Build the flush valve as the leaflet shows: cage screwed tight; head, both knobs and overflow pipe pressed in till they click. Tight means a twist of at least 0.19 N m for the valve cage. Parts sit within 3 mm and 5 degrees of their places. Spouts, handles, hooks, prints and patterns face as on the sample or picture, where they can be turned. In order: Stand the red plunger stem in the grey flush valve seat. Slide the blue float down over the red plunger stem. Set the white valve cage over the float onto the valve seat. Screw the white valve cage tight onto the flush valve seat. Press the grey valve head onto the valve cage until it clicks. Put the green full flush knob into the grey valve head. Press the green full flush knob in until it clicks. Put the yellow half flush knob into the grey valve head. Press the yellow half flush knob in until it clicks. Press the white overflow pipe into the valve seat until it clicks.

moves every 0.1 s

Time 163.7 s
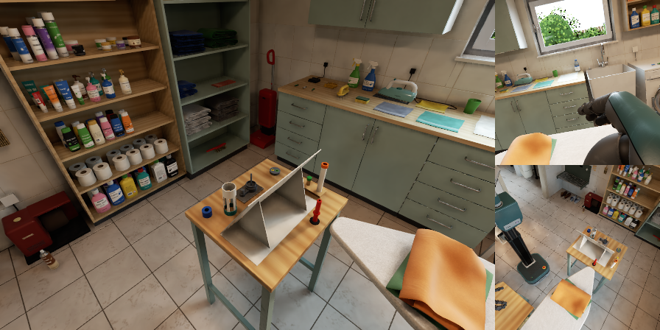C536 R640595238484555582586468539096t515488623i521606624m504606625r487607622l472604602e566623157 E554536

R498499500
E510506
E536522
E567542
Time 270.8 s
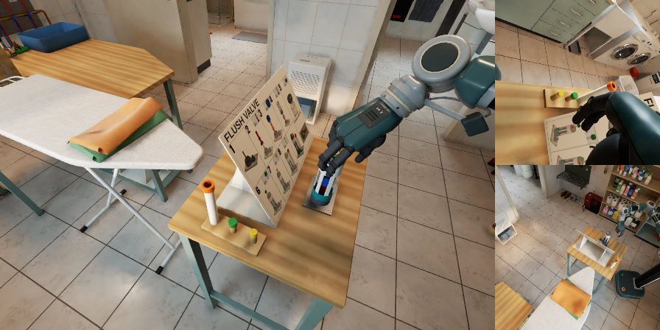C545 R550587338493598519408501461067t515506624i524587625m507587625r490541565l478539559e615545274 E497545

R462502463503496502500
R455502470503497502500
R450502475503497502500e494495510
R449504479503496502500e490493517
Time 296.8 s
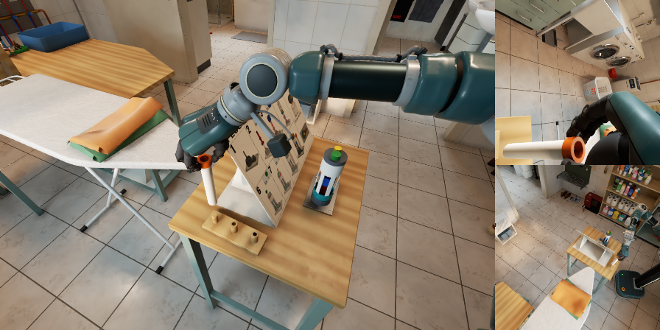C545 R478581340486592536407500463022t515527624i524564626m506564625r490540559l479540553e581533306 E497545

R492450515500505499500l500501498
R491451516500506499500e484479500
R491451517500506500500r499501499l500501499e484479499
R491451516501505500500e483480499
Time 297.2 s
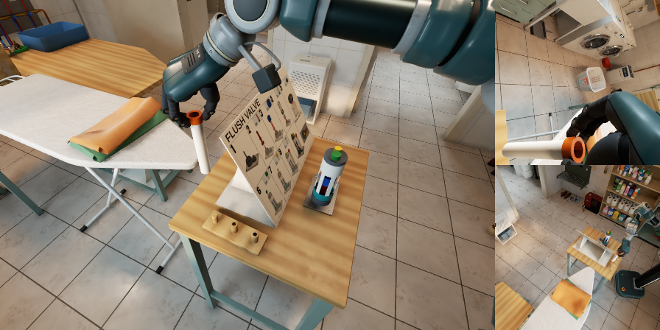C545 R475559348489592537404500471022t515527624i524564625m506564625r490541557l478542551e575523305 E497545

R493452517501505500500e481481499
R495452518500506500500r500502499e480482499
R501453520500507500500e482484498
R509456522501507500500e486486497
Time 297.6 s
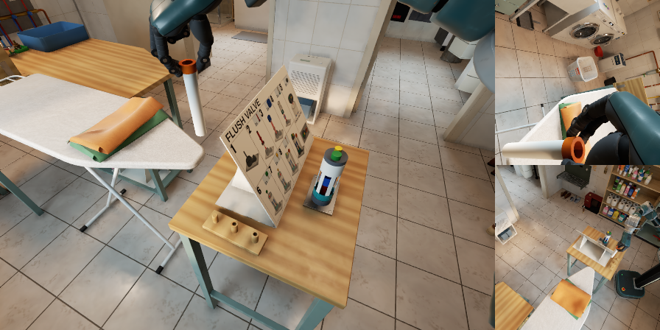C545 R474541355492592537402500478022t515527624i524564625m506564625r490543556l478542551e567515304 E497545

R521463523501507499500e494490496
R531470524501507499500e501494496
R539480523500507500500e508499496
R544489521500506500500e514503496
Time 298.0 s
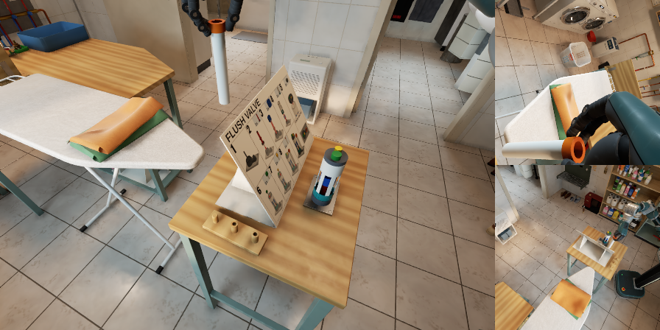C545 R490527367496592538401500489022t515527624i524564625m506564625r490543556l478542551e568512302 E497545

R546497519501506500500e519506496
R546502517501506500500e520508497
R547509515500505499500e522510495
R546514512500505499500
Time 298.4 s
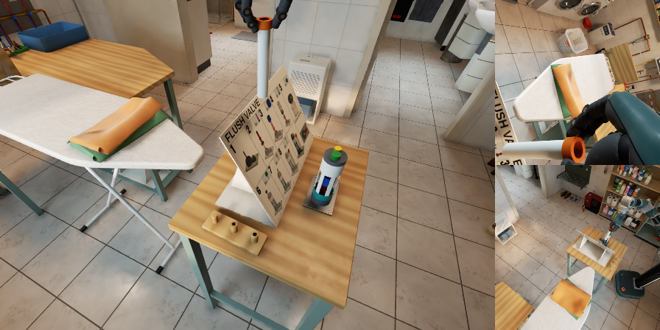C545 R511530375499592539400500498022t515527624i524564625m506564625r490543556l478542551e577515300 E497545

R544520508500506500500
R542526505500506500500
R538532502500506499500e529518488
R534535498500506499500e529517485
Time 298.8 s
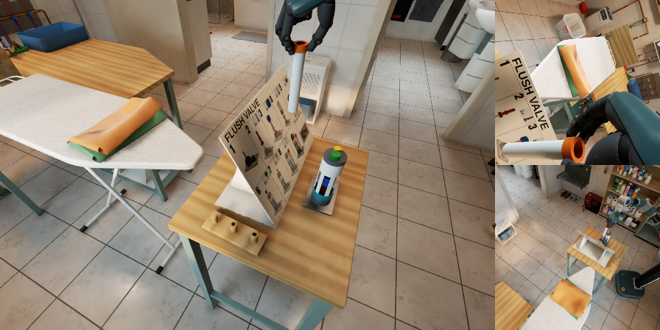C545 R529542377503592539400501507022t515527624i524564625m506564625r490543556l478542551e589522296 E497545

R531538495500506500500e530520483
R529541494500506500500e528522484
R528542494500505500500e525522484
R527542493500505500500e523521483
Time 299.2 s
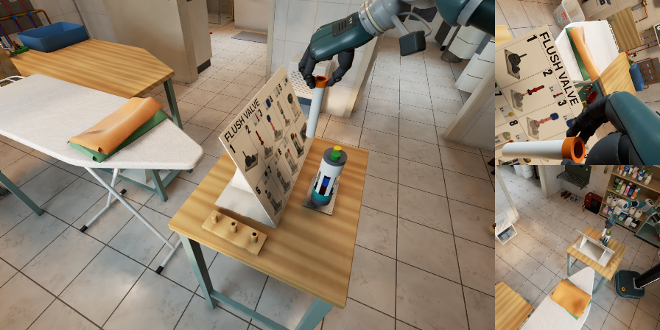C545 R542560375506592538401500515022t515527624i524564625m506564625r490543556l478542551e601531289 E497545

R528542493500505500500e522521482
R528542493500505500500e520522483
R528542493500505500500e517520484
R526541494500505500500e515519484
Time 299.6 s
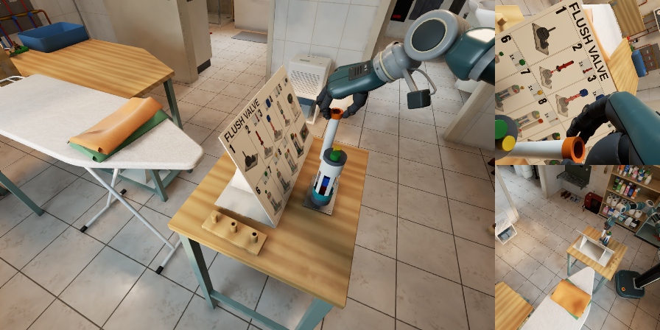C545 R555579373509592538403500523022t515527624i524564625m506564625r490543556l478542551e610539281 E497545

R521537495500505500500e511516488
R514532496500504499500e508512490
R507523497e504508495
R501514498500501500500
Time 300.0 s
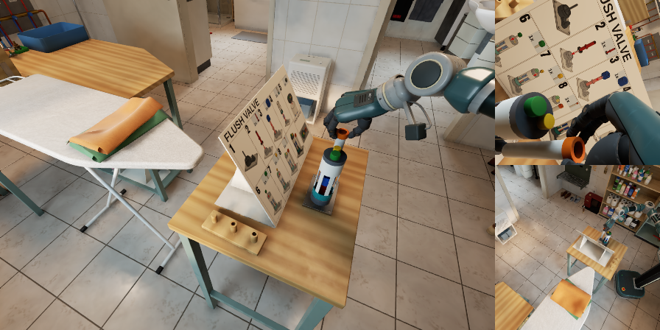C545 R561592372511592537404501527022t515527624i524564625m506564625r490543556l478542551e613545277 E497545

R499506498
hold
hold
hold
R498502500500500501500
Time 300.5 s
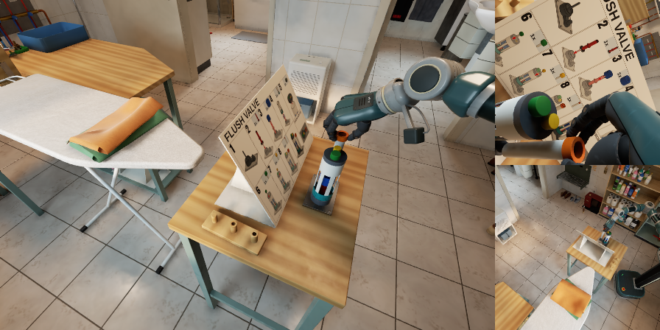C545 R561593372511592537404500528022t515527624i524564625m506564625r490543556l478542551e614545277 E497545

R498505501
R498506500500500501500
R498505499
R499504499
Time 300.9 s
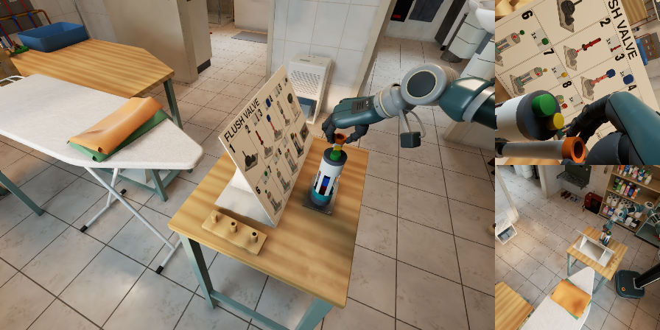C545 R560596372510592537404499528022t515527624i524564625m506564625r490543556l478542551e614546277 E497545

R499504499
hold
hold
hold
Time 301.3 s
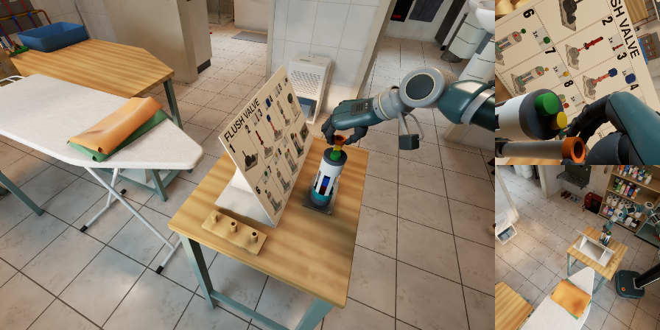C545 R561597372510592537404499528022t515527624i524564625m506564625r490543556l478542551e614547278 E497545

R499505498t503522493i498487496m500490496
R499510498t503527491i497484495m500488495
R499512499m499487495
R499511499t503528491
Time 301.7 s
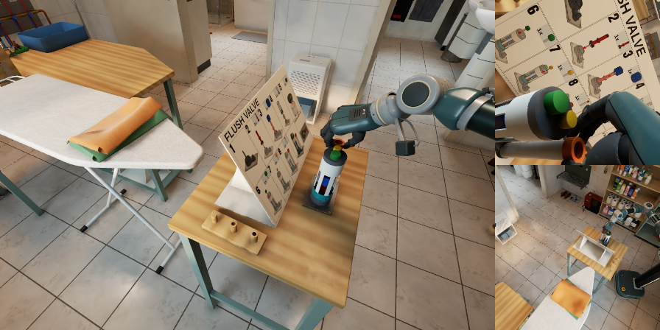C545 R560600372510592537404499528021t515527624i523563625m506563625r490543556l478542551e614548278 E497545

R499513498
R500517498t505532488i498483494m500487494
R501517499t505535485i498482493m500485493
Rt506539483i498480492m500483492
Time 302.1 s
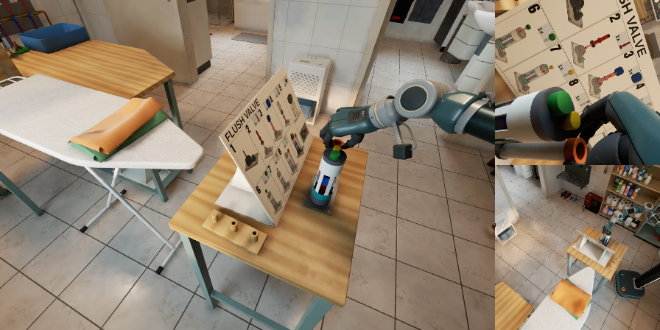C545 R561601374509592539404498528020t513527624i523562625m506563624r490543556l478542551e614549279 E497545

hold
hold
R500505499t505530489i498485495m500488495
R500497499t502511498i499495499m500496499e499495501
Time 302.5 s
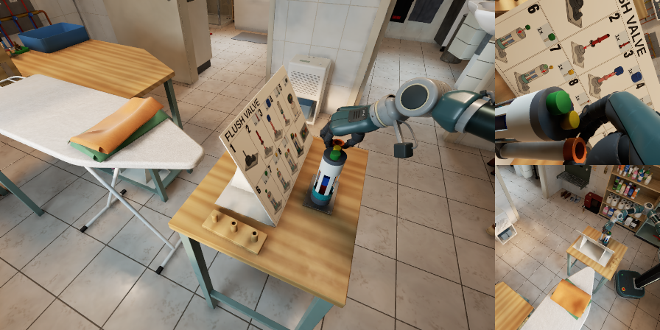C545 R561601373510592538404499528021t513527624i524562625m506563624r490543556l478542551e614549278 E497545

R500496499t500499500i500501500m499500500
R499496498m499501500
R499496498t499499499i499502499m500502499
R499496498t499499499i499502499m500502499
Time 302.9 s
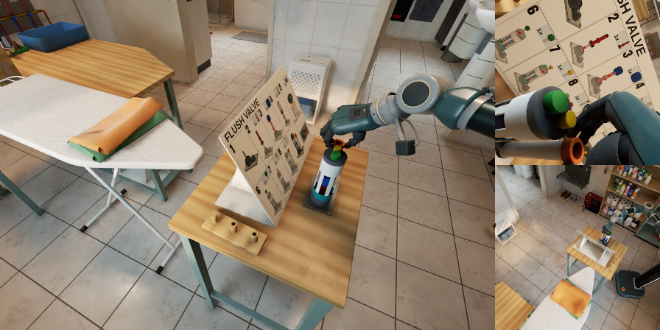C545 R561600372510592537404499528026t513524624i523565625m506565624r490543556l478542551e614548278 E497545

Rt500496500i500506500m500506500r500499501l500499501
Rt501494500i500509501m500509501r500499502l500500503
Rt502496500r500498506l501498505
Ri500504500r500499504l500499503
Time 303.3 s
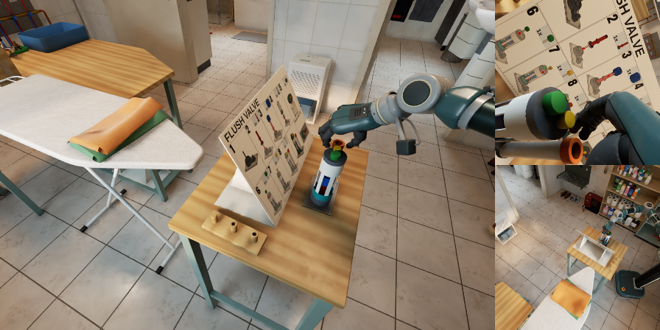C545 R561600372510592537404499528039t514519624i523573626m506573625r490541560l478541555e614547278 E497545

R499498499r500498504l501498505
R499489499r500498503
R500478499r500499503l501499503
R506467497r500500502l500500502
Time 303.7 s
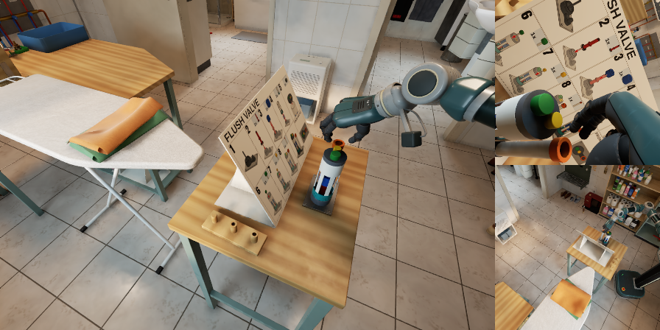C545 R561593372510592537404499528040t515519624i523574625m506574625r490539564l479539559e614546277 E497545

R516463496
R531467494r500501502
R543476492e508499484
R548481492e508500483
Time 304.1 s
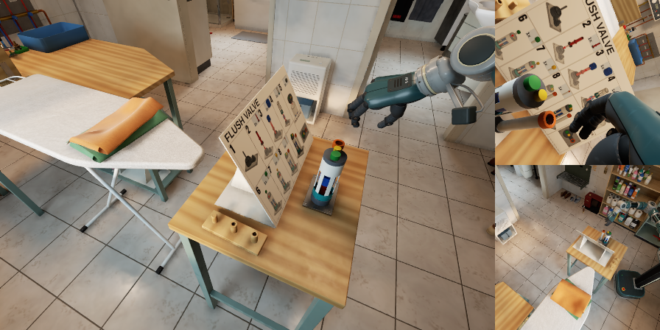C545 R576581370510592537404499528040t515519624i523574625m506574625r490540566l478539560e616545272 E497545

R544482492e505500489
R533486494e503500492
R523490496
R511494497
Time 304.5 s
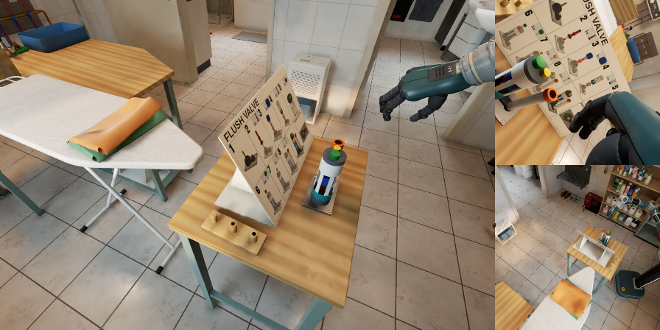C545 R589576368509592537404499528040t515519624i523574625m506574625r490540566l478539560e618545268 E497545

hold
hold
hold
hold
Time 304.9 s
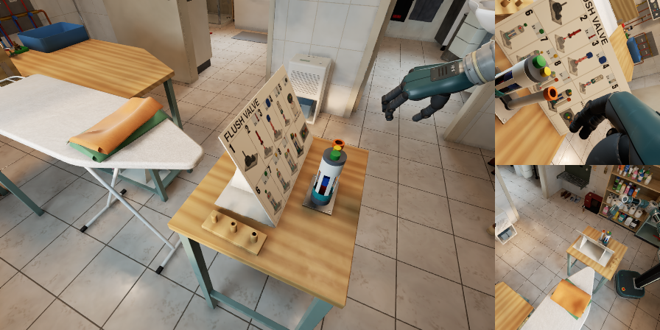C545 R590575368510592537404499528040t515519624i523574625m506574625r490540566l478539560e618545268 E497545

hold
hold
hold
hold
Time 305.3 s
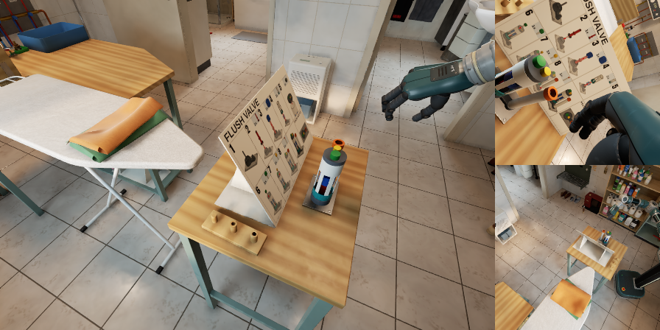C545 R590575368510592537404499528040t515519624i523574625m506574625r490540566l478539560e618545268 E497545

hold
hold
hold
hold
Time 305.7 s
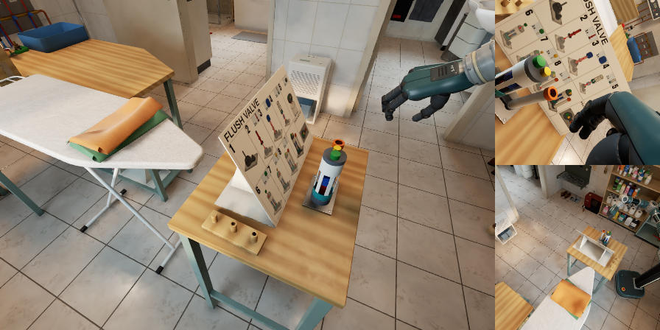C545 R590575368510592537404499528040t515519624i523574625m506574625r490540566l478539560e618545268 E497545

done
